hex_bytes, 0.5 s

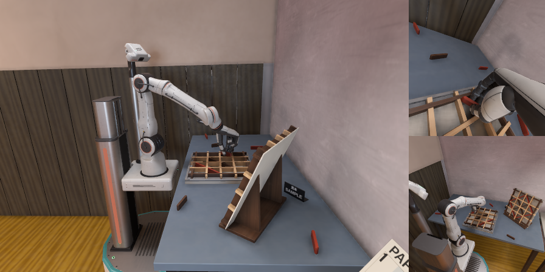R 118 494 1283, 4 100 7, 77 -7 64, 5, tips 22 53 176, 34 78 178, 9 80 178, -14 61 79, -31 59 72. Base. Camera 554, -1 29 96, 100 3 0

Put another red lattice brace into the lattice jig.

8087FF8277FF7CB7FCF0B7DE6E485C81D8A583380F899840800800800800800800800800800
